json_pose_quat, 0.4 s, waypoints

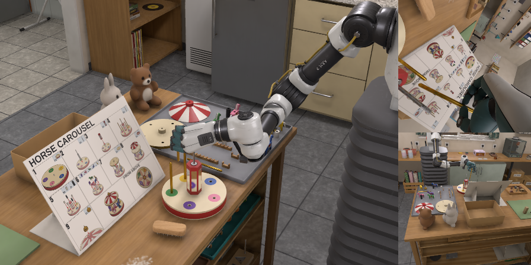R 347 -583 1048, -28 -94 -19, 95 -25 -17, 0, tips 17 35 107, 19 53 108, 7 44 66, -10 41 59, -22 41 53. Base. Camera 1399 116 1860, -73 -43 -54, -51 86 0
{"arm": {"position": [0.347, -0.583, 1.048], "rotation": [0.336, 0.577, 0.513, -0.539], "gripper": 0.000, "thumb": [0.017, 0.035, 0.107], "index": [0.019, 0.053, 0.108], "middle": [0.007, 0.044, 0.066], "ring": [-0.010, 0.041, 0.059], "little": [-0.022, 0.041, 0.053]}, "base": [0.000, 0.000, 0.000]}

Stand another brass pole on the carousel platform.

{"arm": {"position": [0.370, -0.502, 0.953], "rotation": [0.489, 0.512, 0.490, -0.508], "thumb": [0.017, 0.038, 0.105], "index": [0.020, 0.050, 0.106], "middle": [0.007, 0.044, 0.065], "little": [-0.021, 0.040, 0.054]}, "base": [0.000, 0.000, 0.001]}
